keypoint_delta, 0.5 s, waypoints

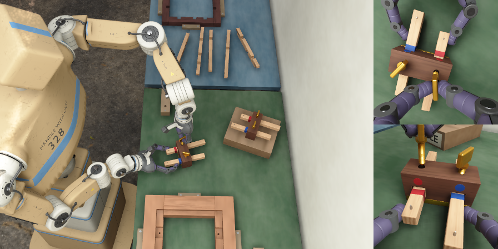R -16 1470 742, 80 46 38, 43 0 -90, 63, tips 0 -42 146, 0 38 146. L 27 1389 785, 0 100 0, -56 0 83, 1, tips 0 8 146, 0 -9 147. Base. Camera 1495, 3 85 52, 100 -3 0

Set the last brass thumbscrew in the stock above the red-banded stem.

R500500500506500487494500513t500514498i500478495 L500522501501499495497499503t500488494i500519490 B500500500
